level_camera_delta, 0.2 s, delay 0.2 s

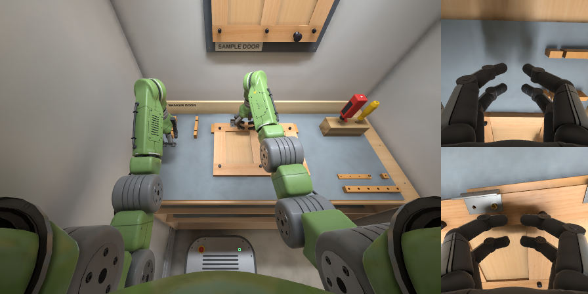R 130 629 543, -1 100 0, 100 1 -8, 16, tips 19 -16 131, 18 16 131, -18 16 131, -18 -15 131. L -219 582 428, 0 100 0, 0 0 100, 22, tips 19 19 146, 18 -19 147, -18 -20 147, -18 20 146. Base. Head 0 56. Camera 684, 0 83 56, 100 0 0

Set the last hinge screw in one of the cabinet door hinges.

R588500456499529500501t500499500i500500500m500500500r500500500 L501499499500500500501t500500500i500500501m500500500r500500500
